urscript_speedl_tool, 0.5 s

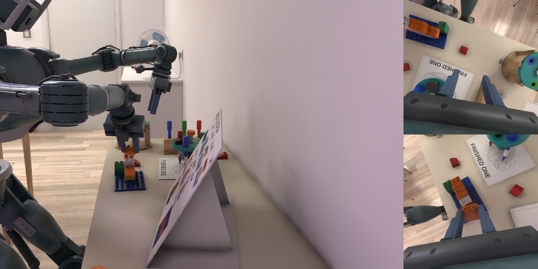R -211 339 1182, 4 84 54, 100 1 -9, 31. L -177 272 1465, -25 97 -7, -26 0 97, 48. Base. Camera 473, 0 24 97, 100 -2 0

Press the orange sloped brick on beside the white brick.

speedl(in_tool([0.000, -0.011, 0.044, 0.25, 0.02, -0.41]), a=5) # right
rq_move(255) # right
speedl(in_tool([0.000, 0.000, 0.000, 0.00, 0.00, 0.00]), a=5) # left
rq_move(144) # left
set_base([0.000, 0.000, 0.000])
